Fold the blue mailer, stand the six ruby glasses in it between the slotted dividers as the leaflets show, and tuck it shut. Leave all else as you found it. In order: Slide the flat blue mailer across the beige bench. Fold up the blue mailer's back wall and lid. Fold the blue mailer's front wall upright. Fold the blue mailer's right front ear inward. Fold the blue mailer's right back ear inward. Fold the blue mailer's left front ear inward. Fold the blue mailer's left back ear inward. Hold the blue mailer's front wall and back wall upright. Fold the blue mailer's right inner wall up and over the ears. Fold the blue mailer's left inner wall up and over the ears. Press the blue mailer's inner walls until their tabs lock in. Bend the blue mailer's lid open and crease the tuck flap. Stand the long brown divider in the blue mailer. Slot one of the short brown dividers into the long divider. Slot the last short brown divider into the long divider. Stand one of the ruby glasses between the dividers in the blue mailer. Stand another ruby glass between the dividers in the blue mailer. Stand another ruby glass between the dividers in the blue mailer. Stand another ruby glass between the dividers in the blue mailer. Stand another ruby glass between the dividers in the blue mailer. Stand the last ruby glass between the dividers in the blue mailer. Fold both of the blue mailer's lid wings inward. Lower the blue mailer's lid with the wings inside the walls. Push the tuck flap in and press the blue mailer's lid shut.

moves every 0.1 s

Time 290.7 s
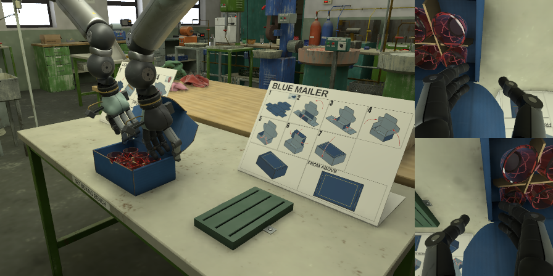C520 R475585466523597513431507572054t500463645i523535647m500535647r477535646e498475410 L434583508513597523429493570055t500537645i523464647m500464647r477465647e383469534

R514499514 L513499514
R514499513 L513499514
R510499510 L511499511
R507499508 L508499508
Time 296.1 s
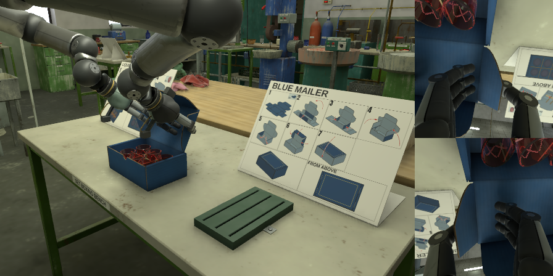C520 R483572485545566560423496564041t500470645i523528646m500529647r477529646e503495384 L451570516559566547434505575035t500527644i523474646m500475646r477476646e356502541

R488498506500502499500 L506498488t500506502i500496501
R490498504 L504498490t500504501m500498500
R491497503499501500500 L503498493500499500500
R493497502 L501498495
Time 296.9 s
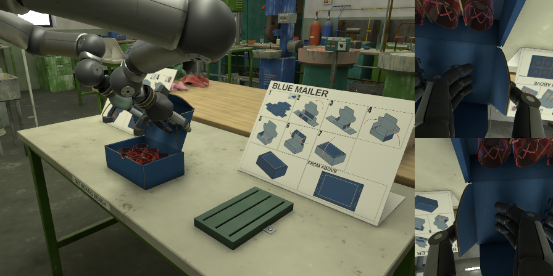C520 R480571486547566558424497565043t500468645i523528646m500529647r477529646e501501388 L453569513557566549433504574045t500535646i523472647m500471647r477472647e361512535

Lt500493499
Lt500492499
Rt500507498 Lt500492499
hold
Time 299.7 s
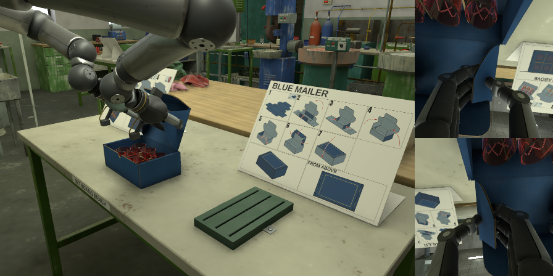C520 R478570485553559561426497567003t500488642i523510645m500508644r477509645e501496392 L451568513562559551435503576004t500511642i523487646m500489645r477490645e362500540

Rt500499501i500501502 L499500498t500502501m500498501r500497501
Rt500498501m500503502r500502501 Lt500503502i500499500r500497501
Rt500495502i500506501m500507502r500506501 Lt500503502m500498501
Rt500495502r500506501 Lt500503502i500498501m500498501r500498501
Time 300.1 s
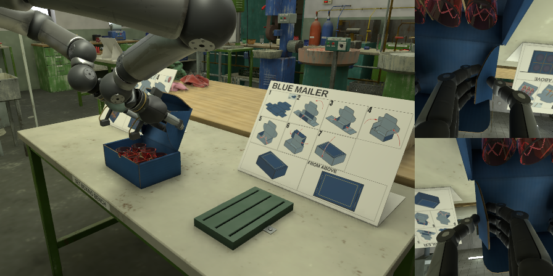C520 R478570485553559561426497567010t500484644i523512646m500511646r477512646e501496392 L451568513562559551435503576009t500514643i523487646m500487646r477487646e362500540

R499499500 Lt500505502i500496501m500496501r500496501
Rt500498500
R500499499m500501500 Lt500504501
R499500498t500501500 L500499499i500499500
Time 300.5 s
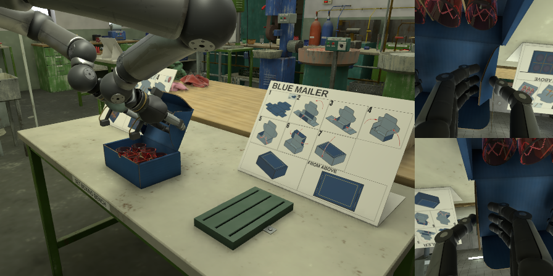C520 R478570485553559561426497567020t500479646i523516646m500516647r477516646e501496392 L451569513562560551435503576017t500519645i523484647m500484647r477484646e362500540

R499500498t500502500
Rt500503499 L500499499
Rt500504499
Lt500499500
Rt500505499
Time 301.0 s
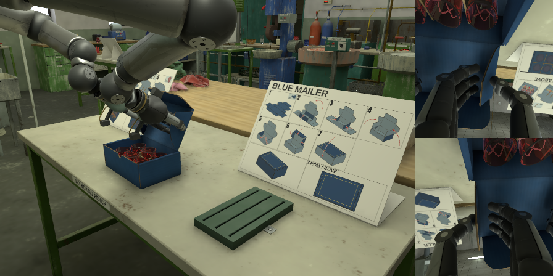C520 R478570485553559561426497567019t500479646i523516646m500516647r477516646e501496392 L451569513562560551435503576019t500520645i523484647m500484647r477484646e362501540

hold
Rt500505498 Lt500498499
hold
Rt500505498 Lt500497499
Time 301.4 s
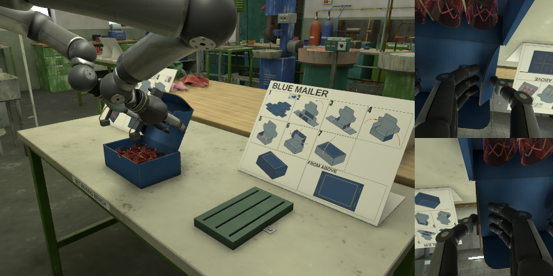C520 R478570485553559561426497567018t500481645i523516646m500516647r477516646e501496392 L451569513562560551435503576018t500520645i523484647m500484647r477484646e362501540

hold
hold
hold
R497499501498501503500t500503499i500501500m500501500r500501500e495523491 L500498500498501502500t500499500i500499500m500499500r500499500
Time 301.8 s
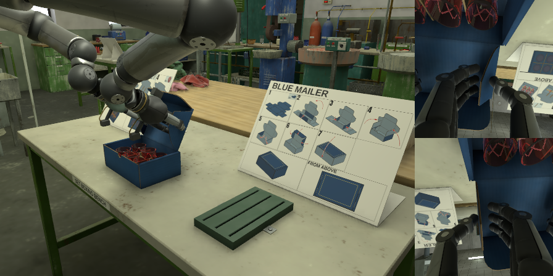C520 R478570485553559561426497567017t500482645i523516646m500516647r477516646e501496392 L451569513562560551435503576017t500519645i523484647m500484647r477484646e362501540

R497499502496503505500t500499499i500505500m500505500r500505500 L500497501496503504500t500503500i500495500m500495500r500495500
R501499499496503505500t500494499i500508500m500508500r500508500 L499497503495504504500t500507500i500492500m500492500r500492500
R504500497t500490499i500511500m500511500r500510500 L497497505497503502500t500513500i500489500m500489500r500489500
R505500497500499501500t500485499i500512500m500512500r500511500 L495499508499502501500t500516499i500488500m500488500r500489500
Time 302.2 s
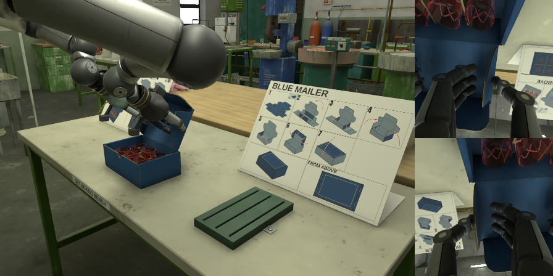C520 R478571485551565556428496569029t500477644i523523646m500523647r477523647e497510386 L451568514561565545438504579030t500525645i523477647m500477647r477477647e359497542

R505500496t500482499i500512500m500512500r500512500 L494501510499502500500t500519499i500488500m500488500r500488500
R505499495501498501500t500483500i500512500m500512500r500512500 L494501512499502499500t500516499i500488500m500488500r500488500
R506499493501498501500t500489501i500511500m500511500r500511500 L493501512499502499500t500510500i500490500m500490500r500489500
R506498491501498501500 L491499511499503499500t500504501i500493500m500493500
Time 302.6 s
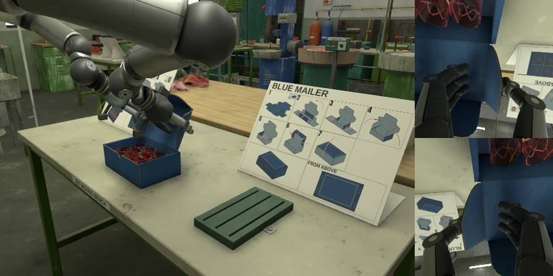C520 R481571483548565558426495568060t500459644i523537646m500537647r477537647e501502383 L449569520563566542440505580061t500542644i523463647m500463647r477463647e353490545

R502496490501497501500t500498501 L488496507499503498500t500500501
R500493486502495501500e507476483 L484493505498504498500
R499489478501494503500e506475472 L478490504497506500500t500499500
R498485471500493505500e502478460 L471485503495507501500
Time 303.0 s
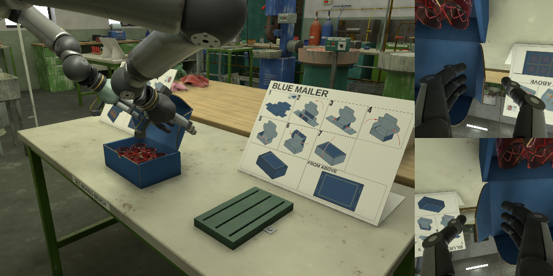C520 R482569478544565561423492564066t500457645i523541646m500541647r477540647e503493374 L444567522566565537445508583065t500543645i523460647m500460647r477459647e341484547

R496481465497493507500e500478456 L465481500493508503500
R499481465495495510500e498476461 L465481502490505506500
R509485470493502516500 L472485512485498509500
R522491475491509522500 L479491524480491511500
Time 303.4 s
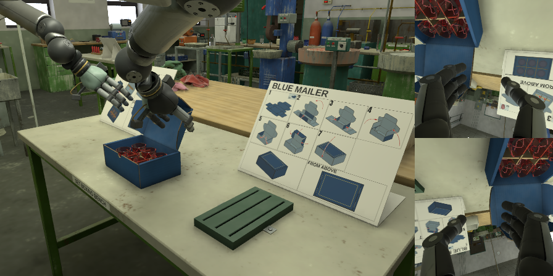C520 R482561463528575560421482559066t500457645i523541646m500541647r477540647e503483357 L428559524562575521450518585065t500542645i523460647m500460647r477459647e322475546

R531495481490515524500 L486495532477485512500
R534497485490519525500 L490498535477482513500
R534498488490520525500 L492499535477481513500
R531500493491520524500 L496500532478480512500
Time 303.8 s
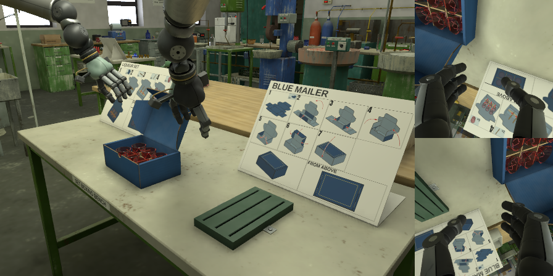C520 R495560456511589543448468579066t500457645i523541646m500541647r477540647e502477353 L423559538544590506427532561065t500542645i523460647m500460647r477459647e321470546

R527502502491521523500 L505502527479479511500e530492503
R522505512491522521500e508496535 L515505520480478511500
R519507522492523520500 L524508517481477510500
R516508527492523519500 L528509513482476510500
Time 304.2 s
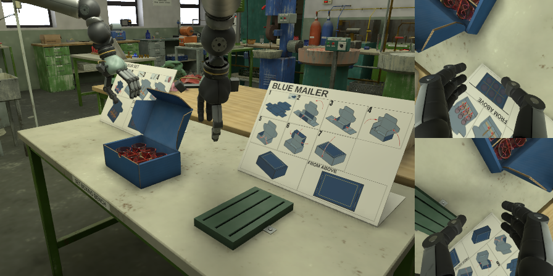C520 R506563460492595531489468594066t500457645i523541646m500541647r477540647e505476366 L428561548530595489408532522065t500542645i523460647m500460647r477459647e336468547

R513509529492523519500 L529509511482477510500
R507506530494521516500 L530507504484479508500
R494504529496514510500 L528505490490486505500
R482500527498507505500 L526501478496493503500
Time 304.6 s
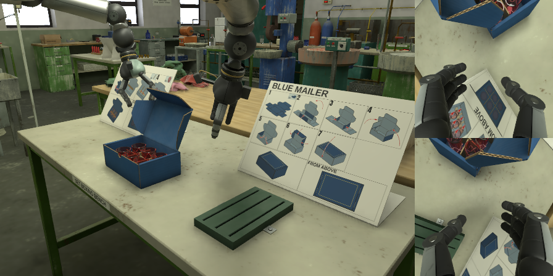C520 R508566474478594526523479595066t500457645i523541646m500541647r477540647e505479385 L442564549523594475403521487065t500542645i523460647m500460647r477459647e355473545

R476498524 L521498474499498501500
R476497521 L518497475
R480498518e496500519 L515498479e515498495
R486499513e497498515 L511499485e512498497
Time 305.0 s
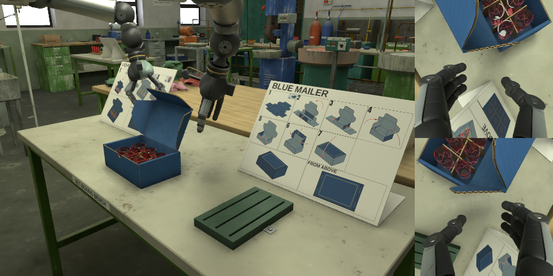C520 R499566482477594525525480595066t500457645i523541646m500541647r477540647e503480393 L449564539523594474403519485065t500542645i523460647m500460647r477459647e363473543

R493499506 L505499492
hold
hold
hold
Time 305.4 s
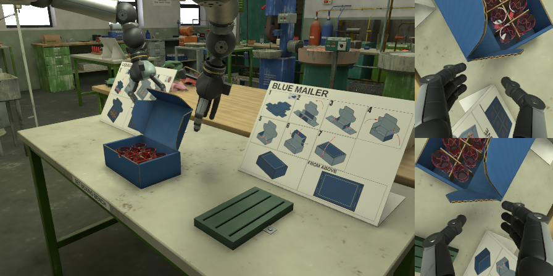C520 R497566485477594526525480595066t500457645i523541646m500541647r477540647e503479394 L452564537523594475403520486065t500542645i523460647m500460647r477459647e364473543

L499499500
Rt500501500i500499500m500499500r500499500 Lt500499500i500501500m500501500r500501500
R496498499t500505500i500495500m500496500r500495500 L499498495t500495500i500505500m500504500r500505500
R491497499m500495500 L498497490i500502500m500502500r500502500
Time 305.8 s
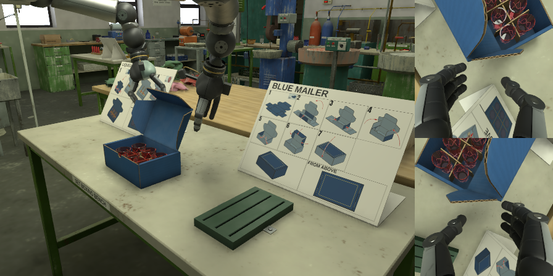C520 R497566485477594526525480595066t500457645i523541646m500541647r477540647e503479394 L452564537523594475403520486064t500542645i523460647m500460647r477460647e364473543

R485496500t500501500i500500501m500500499r500499500 L497495485t500499500m500501500
R480495501t500505500i500498500m500498500r500498500 L498494481500499500500t500498500i500502500m500502500r500502500
R479495504t500501500i500499500m500499500r500499500 L502495480t500493499i500504500m500504500r500504500
R481496508t500502500 L505497480t500499500i500501500m500501500r500501500
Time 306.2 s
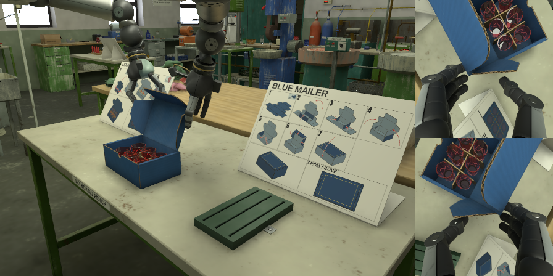C520 R489564486477594526525480595058t500462645i523537647m500537647r477536647e503480394 L452562529523594475403520485057t500538645i523463647m500463647r477463647e363473543

R482497510 L507497480i500501500m500501500r500501500
R481497509i500499500m500499500 L507497480t500502500
R480498501 L499498481
R479500492 L489500480
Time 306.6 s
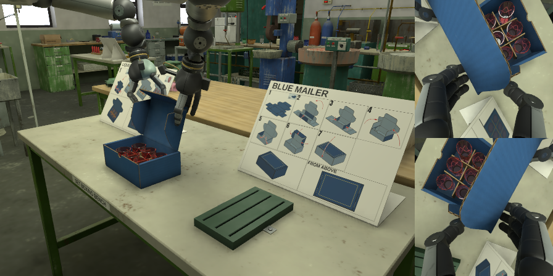C520 R482563489477594525525480595057t500461645i523537647m500536647r477536647e502480397 L454561521523594475403519485056t500538645i523464647m500464647r477464647e365473543

R479503486t500502499 L483503481t500499500
R480505484 L482505482e490502503
R484506486 L485506485
R488506490 L489506489
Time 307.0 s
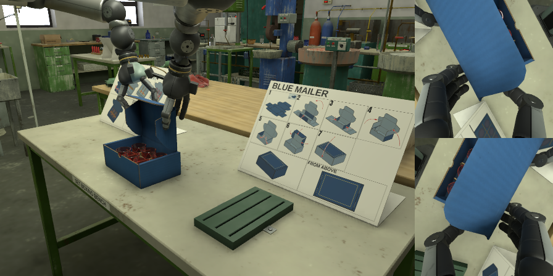C520 R474565483478594526525480595056t500463644i523536647m500536647r477536647e503482393 L447563514523594475403520485056t500538645i523464647m500464647r477464647e360474544

R492505494t500501500 L493504493
hold
R499500499
Rt500500501
L499500499
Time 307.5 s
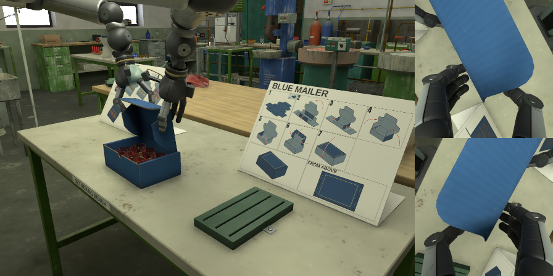C520 R472567481477594526525480595055t500463644i523536647m500536647r477536647e503483392 L446565512523594475403519485056t500538645i523464647m500464647r477464647e359475545

R496503497 L496503497
R493507494 L492507493t500499500
R489512491 L489512490
R487516489 L488516489
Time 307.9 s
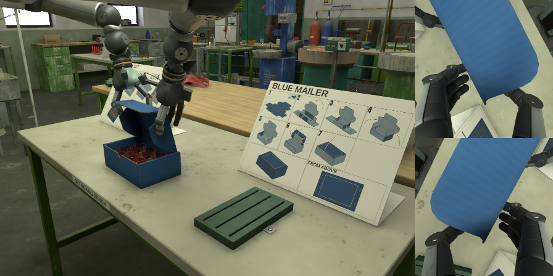C520 R470570479477594526525480595056t500463645i523536647m500536647r477536647e503485390 L443568510523594475403519485056t500537645i523464647m500464647r477464647e357477545

R488519488 L487518490
R490519489e500507496 L488519491
R492518491i500499500e500506497 L489518493
R495515493i500498500 L492515496
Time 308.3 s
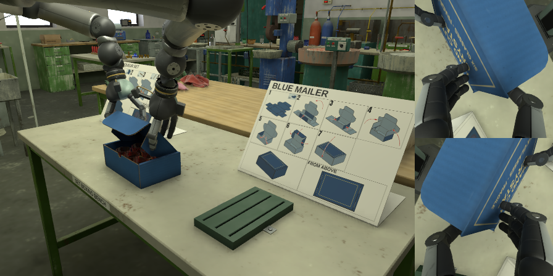C520 R465578475477594526525480595056t500463645i523538647m500536647r477536647e503489388 L438576506523594475403520485056t500537645i523463647m500464647r477464647e355482545

R497510495 L495509498
Ri500497500
Rt500500499i500496500 Li500502500
Ri500495500
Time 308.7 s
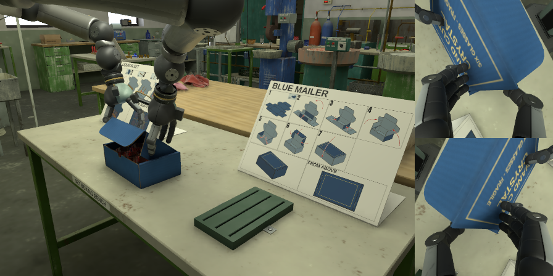C520 R465580474477594526525479595056t500462645i523538647m500536647r477536647e503490387 L437578506523594475403520485056t500537645i523463647m500464647r477464647e354484545

L498499500t500500501i500501500m500499500r500499500
Ri500494500 L496493502502497501500t500505501i500497500m500496500r500496500e498492501
R499500498t500501500 L492484505504492501500t500509500i500492500m500492500r500492500
R499500498t500501500i500497500 L489474504505489502500t500512500i500491500m500491500r500491500
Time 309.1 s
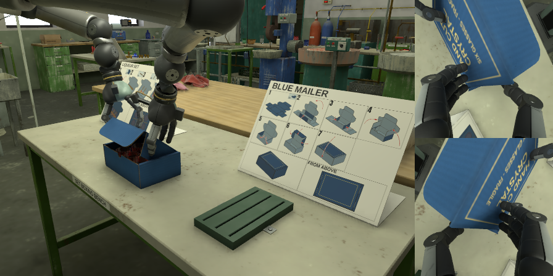C520 R465580474477594527525479595057t500461645i523538647m500536647r477536647e503491387 L436576507523595479404519480062t500541646i523461647m500461647r477461647e352481546

Rt500504500m500498500r500498500 L487467499505489502500t500508499
Rt500506500m500497500r500497500 L487468488503493502500t500504500i500497500
L489471477t500500499r500499500
Rt500504500 L499483469498500503500t500499500
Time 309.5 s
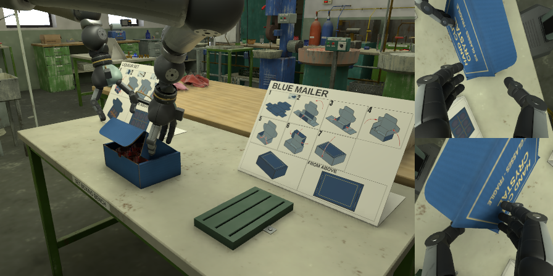C520 R465580474477594526525480595053t500464645i523539647m500535647r477534647e503491387 L430562503523596486406519471075t500548645i523454647m500455647r477455647e350475546

Rt500501500i500497500m500499500 L510496465495500506500e534498493
Rr500501500 L512509472496500505500e532503493
Rt500499500m500500499 L509516479
Ri500498500 L503518488501500498500
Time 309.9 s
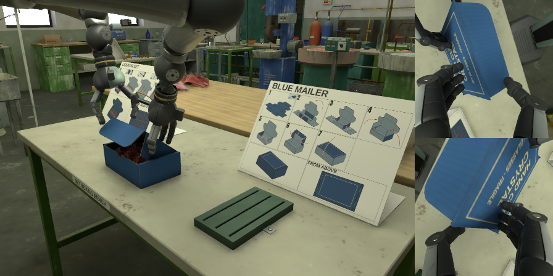C520 R465580474477594526525480595053t500464645i523539647m500535647r477534647e503490387 L435565491518597482405511470075t500547645i523454647m500454647r477455647e362476544

Rm500501500 L499514496503500496500
Rt500499500r500501500 L498508499
hold
hold
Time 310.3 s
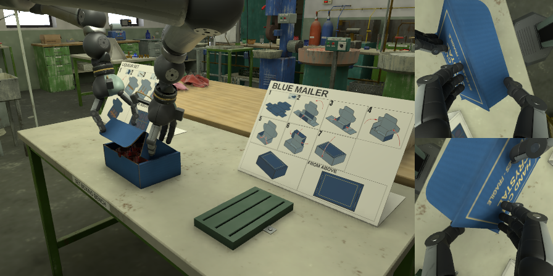C520 R465580474477594526525480595055t500463645i523539647m500536646r477535647e503490387 L435569490521596484406515470075t500547645i523454647m500454647r477455647e363479543

hold
Rm500499500 L500502501501500499500
L500505502502500498500
L502509502503500497500
